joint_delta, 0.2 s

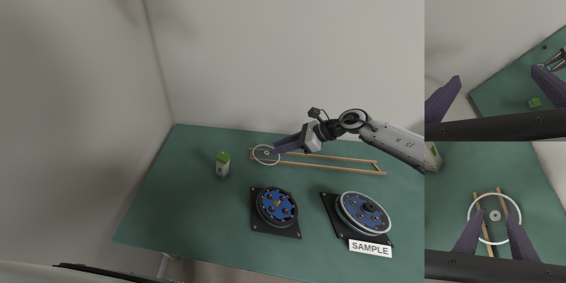R joints 74 47 -82 75 -70 56 -51, 603 -188 75, 24 58 -78, 92 -38 0, 42. L joints 151 -16 127 45 -110 -93 137, 586 183 602, 57 -31 -76, -48 -88 0, 128. Torso joints 395. Base. Camera 151 13 518, 71 11 -70, 16 -99 0

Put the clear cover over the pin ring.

R491476497478495488497500 L500501500499500500500500 B500500500
